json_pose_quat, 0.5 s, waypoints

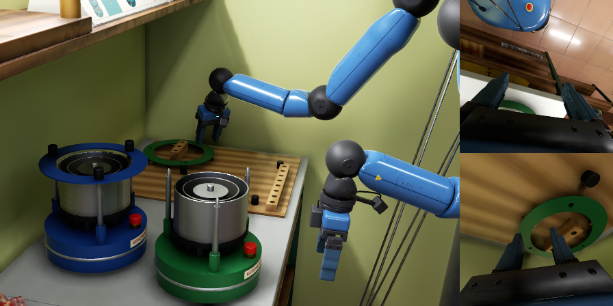R 602 -464 92, 19 -29 -94, 83 55 0, 47. L 281 235 100, 6 0 -100, 0 100 0, 94. Base. Camera 429 1271 719, 5 -93 -36, -100 -8 5
{"right": {"position": [0.602, -0.464, 0.092], "rotation": [0.155, 0.466, 0.867, -0.083], "gripper": 0.047}, "left": {"position": [0.281, 0.235, 0.100], "rotation": [0.029, 0.002, 1.000, 0.001], "gripper": 0.094}, "base": [0.000, 0.000, 0.000]}

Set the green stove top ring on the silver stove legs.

{"right": {"position": [0.607, -0.547, 0.073], "rotation": [0.144, 0.549, 0.817, -0.096]}}
